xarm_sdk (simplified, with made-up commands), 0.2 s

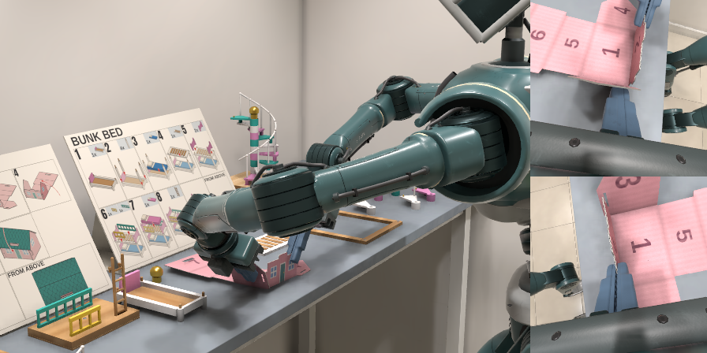R 418 18 847, 11 57 -82, 99 -17 1, 1. L 455 139 846, -12 -70 -71, -99 17 0, 0. Base. Camera -176 1537 1409, 38 -89 -24, -92 -39 0
right.set_servo_cartesian([417.7, 17.6, 847.4, 179.3, -35.4, 80.7])
right.set_gripper_position(4)
left.set_servo_cartesian([454.9, 139.0, 846.0, -179.6, -44.9, -100.2])
left.set_gripper_position(0)
base.move(0.0, 0.0, 0.0)

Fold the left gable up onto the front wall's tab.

right.set_servo_cartesian([417.4, 17.5, 844.2, 179.3, -35.3, 80.7])
right.set_gripper_position(1)
left.set_servo_cartesian([453.6, 130.9, 846.0, -179.6, -45.0, -100.2])
